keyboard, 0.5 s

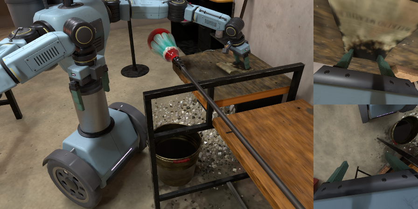R -223 431 696, 0 100 0, 50 0 87, 110. L 399 595 1211, 32 94 12, -36 0 93, 70. Camera 1230, -3 56 83, 100 6 0

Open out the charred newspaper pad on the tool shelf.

L> a11 w5 e5 j1
